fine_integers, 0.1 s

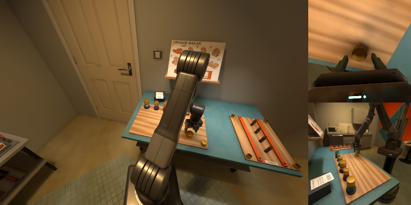R 413 -304 823, 0 0 -100, 7 -100 0, 72. Base. Camera -84 -5 1540, 76 -3 -65, -4 -100 0
41287,-30441,82289,-31386,-1168,57,7177,0,0,0

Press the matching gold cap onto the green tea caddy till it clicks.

41256,-30410,81517,-31396,-1166,74,7177,1,2,2
